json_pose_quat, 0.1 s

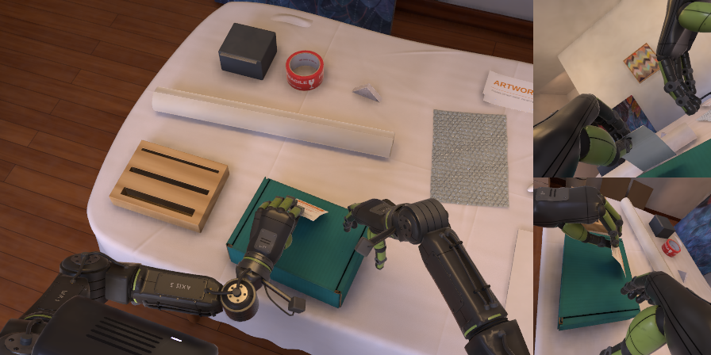R 522 -155 173, -14 2 -99, 62 78 -7, 85, tips 15 -3 124, 21 97 126, 4 97 125, -13 97 122, -27 98 106. L 542 -9 180, 82 -7 -57, -57 3 -82, 0, tips 15 -41 124, 21 -52 125, 4 -53 125, -12 -50 121, -28 -50 109. Base. Camera -57 -259 1353, 47 24 -85, 36 -93 -7
{"right": {"position": [0.522, -0.155, 0.173], "rotation": [0.071, -0.333, -0.940, 0.012], "gripper": 0.085, "thumb": [0.015, -0.003, 0.124], "index": [0.021, 0.097, 0.126], "middle": [0.004, 0.097, 0.125], "ring": [-0.013, 0.097, 0.122], "little": [-0.027, 0.098, 0.106]}, "left": {"position": [0.542, -0.009, 0.180], "rotation": [0.313, -0.605, 0.647, -0.343], "gripper": 0.000, "thumb": [0.015, -0.041, 0.124], "index": [0.021, -0.052, 0.125], "middle": [0.004, -0.053, 0.125], "ring": [-0.012, -0.050, 0.121], "little": [-0.028, -0.050, 0.109]}, "base": [0.000, 0.000, 0.000]}

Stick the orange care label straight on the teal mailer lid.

{"right": {"position": [0.541, -0.143, 0.168], "rotation": [0.067, -0.312, -0.948, 0.012], "index": [0.021, 0.096, 0.126]}, "left": {"position": [0.543, -0.009, 0.172], "rotation": [0.310, -0.613, 0.639, -0.345], "thumb": [0.016, -0.050, 0.121], "index": [0.020, -0.044, 0.121], "middle": [0.005, -0.049, 0.123]}}
